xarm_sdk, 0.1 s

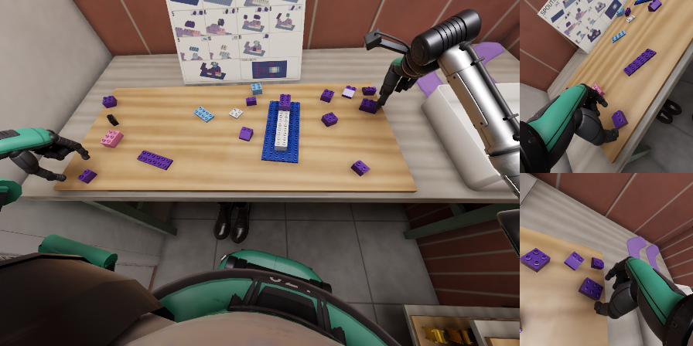R 645 -185 60, 1 0 -100, 98 -22 1, 32, tips 15 14 124, 15 79 125, 6 43 74, -10 40 66, -21 39 60. L 244 532 63, 0 0 -100, -98 22 0, 32, tips 15 -14 125, 15 -79 126, 6 -43 74, -10 -40 66, -21 -39 60. Base. Camera 141 19 421, 46 16 -87, 25 -97 -4
right.set_servo_cartesian([645.3, -184.9, 60.3, 179.5, 0.1, 77.4])
right.set_gripper_position(284)
right.move_thumb(14.8, 14.0, 124.4)
right.move_index(14.8, 78.8, 125.5)
right.move_middle(6.3, 43.3, 74.2)
right.move_ring(-10.0, 40.0, 66.4)
right.move_little(-21.0, 38.9, 59.8)
left.set_servo_cartesian([244.3, 531.6, 62.9, 179.8, -0.1, -102.4])
left.set_gripper_position(287)
left.move_thumb(15.1, -13.9, 124.5)
left.move_index(15.0, -79.4, 125.5)
left.move_middle(6.1, -43.2, 73.8)
left.move_ring(-9.8, -40.3, 66.0)
left.move_little(-21.3, -39.4, 59.8)
base.move(0.0, 0.0, 0.0)

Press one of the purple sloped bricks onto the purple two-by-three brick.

right.set_servo_cartesian([645.3, -184.9, 60.2, 179.5, 0.1, 77.4])
right.set_gripper_position(282)
right.move_thumb(14.8, 14.9, 124.4)
right.move_middle(6.3, 43.6, 74.1)
right.move_ring(-10.1, 40.2, 65.5)
right.move_little(-20.6, 38.9, 60.0)
left.set_servo_cartesian([241.8, 530.0, 58.6, 179.8, -0.1, -101.9])
left.set_gripper_position(240)
left.move_thumb(15.1, -19.0, 124.5)
left.move_index(15.0, -74.5, 125.5)
left.move_middle(6.1, -43.2, 73.9)
left.move_little(-21.1, -39.4, 59.9)
base.move(0.0, 0.1, 0.0)
